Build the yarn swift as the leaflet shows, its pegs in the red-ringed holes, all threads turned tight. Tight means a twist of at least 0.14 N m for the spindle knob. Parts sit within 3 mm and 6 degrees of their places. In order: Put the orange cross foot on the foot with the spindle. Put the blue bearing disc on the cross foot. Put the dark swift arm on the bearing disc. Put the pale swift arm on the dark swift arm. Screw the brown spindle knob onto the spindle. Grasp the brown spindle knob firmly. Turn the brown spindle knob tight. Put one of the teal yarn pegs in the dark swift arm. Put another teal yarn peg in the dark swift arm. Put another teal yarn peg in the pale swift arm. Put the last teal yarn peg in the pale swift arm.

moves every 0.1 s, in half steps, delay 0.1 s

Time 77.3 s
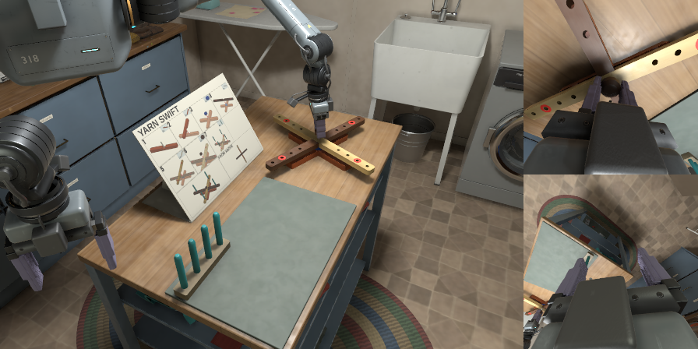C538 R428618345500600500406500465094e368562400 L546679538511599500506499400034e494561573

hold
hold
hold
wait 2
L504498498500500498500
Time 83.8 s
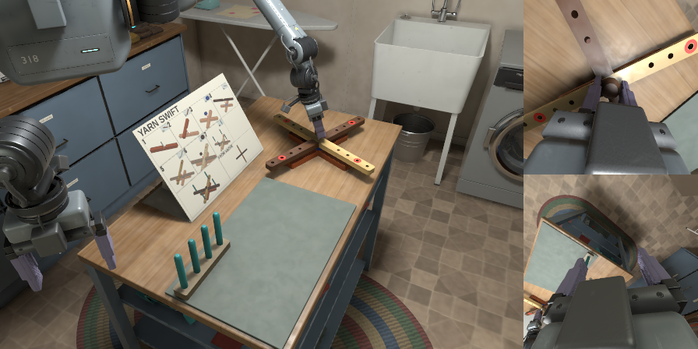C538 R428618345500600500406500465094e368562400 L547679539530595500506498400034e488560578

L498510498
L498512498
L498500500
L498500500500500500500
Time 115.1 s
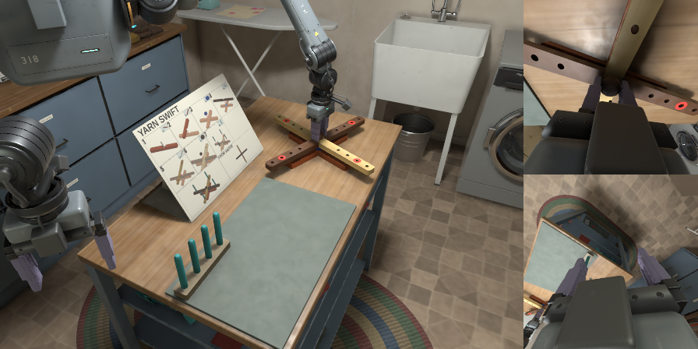C538 R428618345500600500406500465094e368562400 L545682538500600500574500568034e508547552

L500500500502616500500
L500500500502614500500e505500492
L500500500500614500500
L500500500500608500513
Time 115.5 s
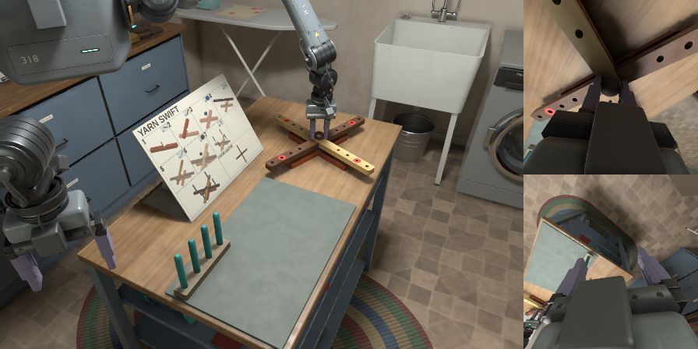C538 R428617345500600500406500465094e368562400 L545682538500600500599500487034e509546549

L502500500500566500500
L502500500500522500500
hold
hold
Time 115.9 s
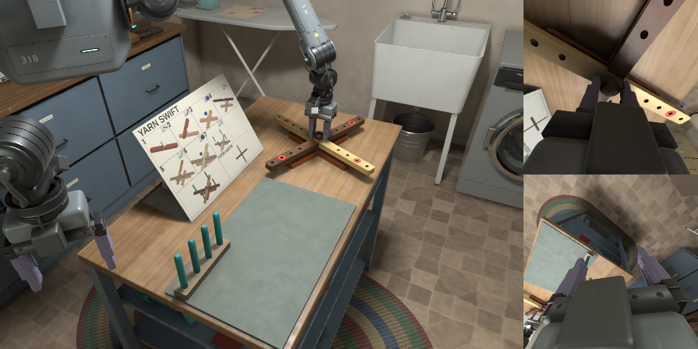C538 R428618345500600500406500465094e368562400 L545682538500600500586500448046e510545548

hold
L498500500500492500500
L500500500500454500500
L500500500500412500500
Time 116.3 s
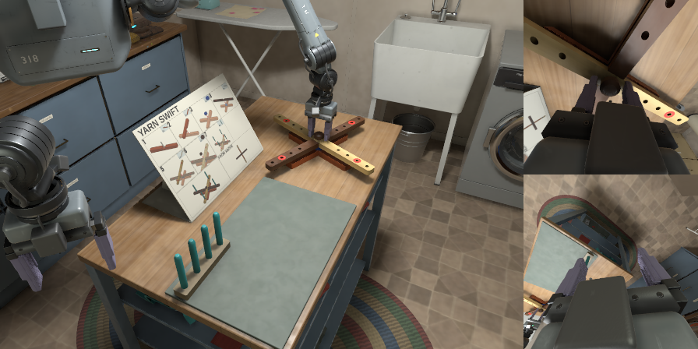C538 R428618345500600500406500465094e368562400 L545682538500600500589500455047e510545548

L500500500500394500500
L500500502500390500500e493506516
L500500500500390500500
L500500500500390500500
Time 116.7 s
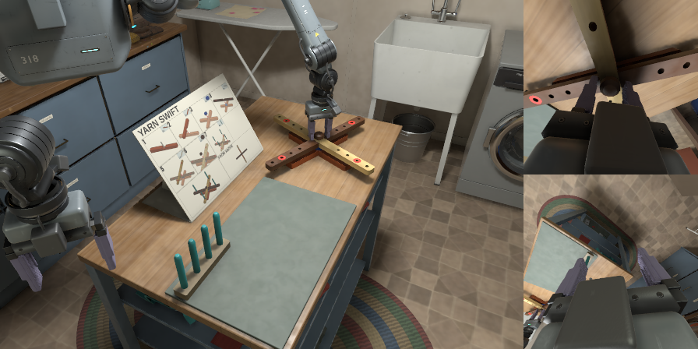C538 R428618345500600500406500465094e368562400 L545682538500600500595500533047e509546550

L500500500500390500500
L500500500500390500500
L500500500500392500500e493508516
L500500500500398500478
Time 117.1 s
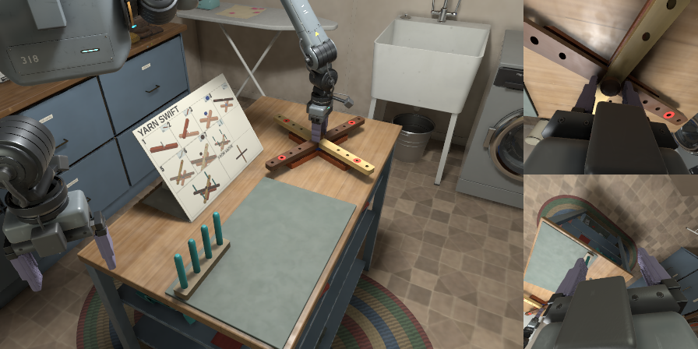C538 R428618345500600500406500465094e368562400 L545682538500600500539500592047e508547552

L500500500500438500500
L500500500502478500500
hold
hold
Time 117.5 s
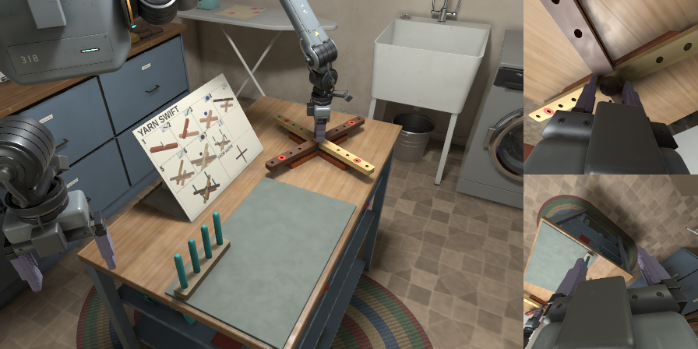C538 R428618345500600500406500465094e368562400 L546682538500600500501500600045e507548554

hold
hold
hold
L498500500500546500500
L500502500500590500500
